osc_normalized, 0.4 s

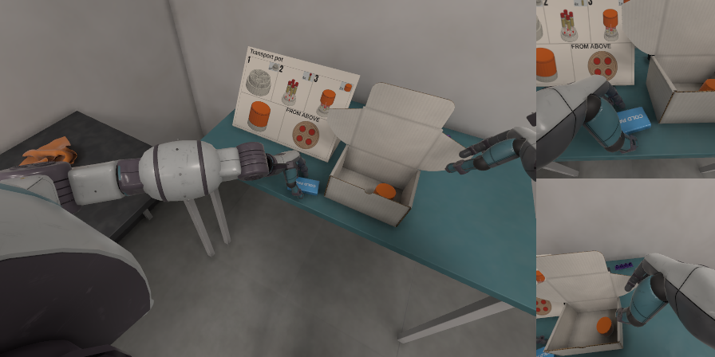R 675 -154 263, 19 54 -82, 94 -35 -1, 27, tips 21 26 153, 22 91 155, 8 54 93. L 632 190 20, 11 -49 -86, -97 -23 0, 47, tips 22 -12 153, 22 -104 155, 9 -55 93. Base. Head 29 50. Camera 120 37 673, 56 31 -77, 48 -88 0

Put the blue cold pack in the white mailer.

[0.000, 0.000, 0.000, 0.000, 0.000, 0.000, 0.55, 0.000, 0.000, 0.000, 0.000, 0.000, 0.000, 0.000, 0.000, 0.000, -0.001, 0.001, 0.025, 0.000, 0.000, 0.000, 0.34, 0.002, -0.041, 0.004, 0.003, 0.030, 0.000, 0.000, 0.000, 0.000, 0.000, 0.000, 0.000, 0.000, 0.000]
